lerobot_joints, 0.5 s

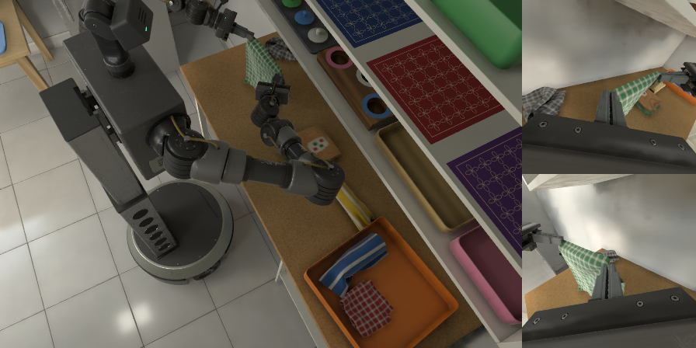R joints 74 43 -106 133 18 -50 62, 526 -69 1104, 74 61 -28, 65 -75 10, 2. L joints 69 59 -88 125 -6 -20 81, 553 150 1105, 62 -72 -31, -74 -67 6, 2. Torso joints 817. Base. Camera -63 -752 2175, 27 35 -90, 82 -57 2
{"right_j1.pos": 74.1, "right_j2.pos": 43.5, "right_j3.pos": -105.5, "right_j4.pos": 132.7, "right_j5.pos": 18.0, "right_j6.pos": -50.3, "right_j7.pos": 62.4, "right_grip.pos": 2, "left_j1.pos": 69.0, "left_j2.pos": 58.9, "left_j3.pos": -87.7, "left_j4.pos": 124.8, "left_j5.pos": -6.5, "left_j6.pos": -19.7, "left_j7.pos": 80.8, "left_grip.pos": 2, "t1.pos": 816.9, "forward.pos": 0.0, "left.pos": 0.0, "turn_left.pos": 0.0}

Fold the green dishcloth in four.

{"right_j1.pos": 71.6, "right_j2.pos": 43.2, "right_j3.pos": -106.8, "right_j4.pos": 133.0, "right_j5.pos": 17.2, "right_j6.pos": -50.5, "right_j7.pos": 58.2, "right_grip.pos": 0, "left_j1.pos": 68.6, "left_j2.pos": 59.3, "left_j3.pos": -90.9, "left_j4.pos": 126.1, "left_j5.pos": -7.2, "left_j6.pos": -21.3, "left_j7.pos": 76.5, "left_grip.pos": 0, "t1.pos": 817.7, "forward.pos": 0.0, "left.pos": 0.0, "turn_left.pos": 0.0}
